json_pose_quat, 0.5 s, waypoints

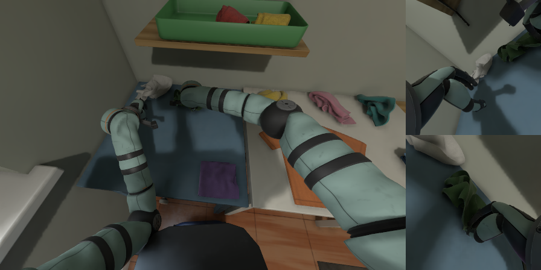R 689 10 750, 2 0 -100, 99 -16 2, 3, tips 14 34 101, 18 48 103, 3 52 103. L 610 213 812, 37 4 -93, -92 -12 -37, 35, tips 13 -16 105, 18 -63 105, 3 -63 105. Base. Head -3 41. Camera 211 -4 1238, 55 -4 -83, -5 -100 1
{"right": {"position": [0.689, 0.010, 0.750], "rotation": [0.006, 0.762, 0.648, 0.008], "gripper": 0.003, "thumb": [0.014, 0.034, 0.101], "index": [0.018, 0.048, 0.103], "middle": [0.003, 0.052, 0.103]}, "left": {"position": [0.610, 0.213, 0.812], "rotation": [0.141, -0.738, 0.647, -0.129], "gripper": 0.035, "thumb": [0.013, -0.016, 0.105], "index": [0.018, -0.063, 0.105], "middle": [0.003, -0.063, 0.105]}, "base": [0.000, 0.000, 0.000], "head": [-0.049, 0.719]}

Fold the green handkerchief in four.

{"right": {"position": [0.685, 0.011, 0.747], "rotation": [0.009, 0.762, 0.648, 0.011], "gripper": 0.001, "thumb": [0.014, 0.036, 0.101], "index": [0.018, 0.046, 0.103], "middle": [0.003, 0.051, 0.104]}, "left": {"position": [0.611, 0.213, 0.812], "thumb": [0.013, -0.015, 0.105]}}
